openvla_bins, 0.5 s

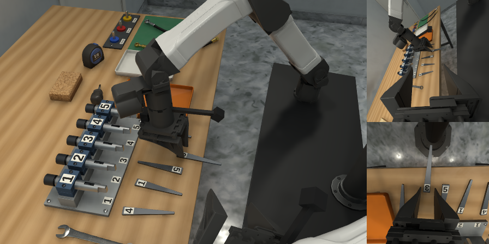R 0 66 823, 8 71 70, -30 68 -67, 32. L 77 126 515, -25 -31 92, 87 35 35, 75. Camera 662, 1 -70 -71

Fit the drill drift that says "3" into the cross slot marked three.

127 130 131 117 151 107 109 128 128 128 128 128 128 255
